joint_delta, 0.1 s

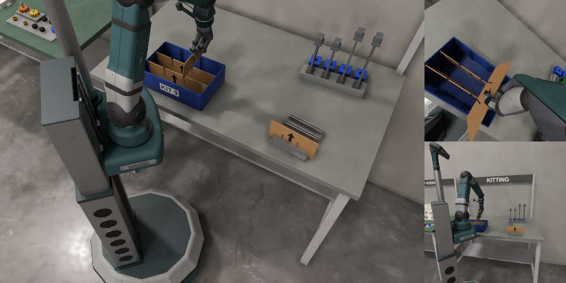R joints -42 14 112 54 6, 339 279 204, -49 -36 -80, 64 47 -60, 0, tips 37 55 115, 21 44 119, 5 40 64. Torso joints 666. Base. Camera 98 -779 1142, 17 57 -81, 96 -27 1

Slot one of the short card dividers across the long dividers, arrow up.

R478508514479557501t488499502i500501500m500500500 B500500500
